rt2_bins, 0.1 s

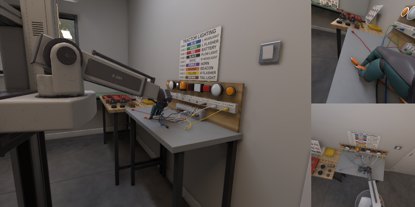R 449 423 795, -37 18 -91, 22 97 11, 0, tips 17 41 121, 16 61 122, 6 35 83, -8 31 75, -17 31 66. Base. Camera 258 -610 1074, 21 96 -17, 98 -21 2

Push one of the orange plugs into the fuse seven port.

0 128 128 128 128 128 128 254 128 127 129 128 130 129 128 128 127 128 128 127 127 128 127 128 128 128
